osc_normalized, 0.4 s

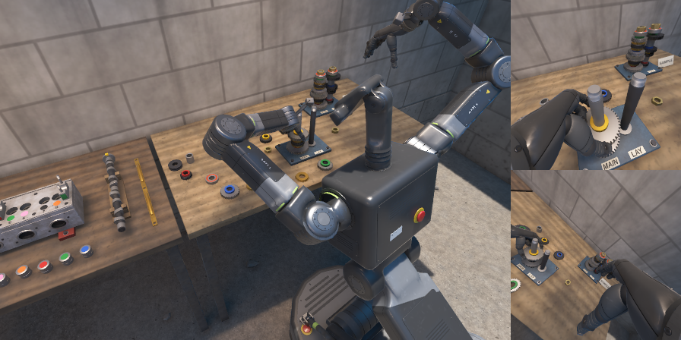R 370 -345 381, 0 0 -100, 100 0 0, 96, tips 15 -12 123, 21 106 124, 4 106 125, -13 107 122, -28 104 102. L 512 -101 101, -9 -49 -87, -98 18 0, 51, tips 16 -2 125, 15 -90 126, 6 -45 63, -10 -43 56, -22 -42 51. Base. Camera -253 606 842, 62 -40 -67, -58 -81 -5

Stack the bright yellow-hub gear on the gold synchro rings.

[-0.003, 0.001, 0.001, 0.000, 0.000, 0.000, -1.00, 0.000, 0.000, 0.000, 0.000, 0.000, 0.000, 0.000, 0.000, 0.000, 0.000, 0.000, 0.000, 0.000, 0.000, 0.000, -0.002, 0.003, -0.014, 0.000, 0.000, 0.000, 0.26, 0.000, 0.000, 0.000, 0.000, 0.000, 0.000, 0.000, 0.000, 0.000, 0.000, 0.000, 0.000, 0.000, 0.000, 0.000, 0.000, 0.000, 0.000]
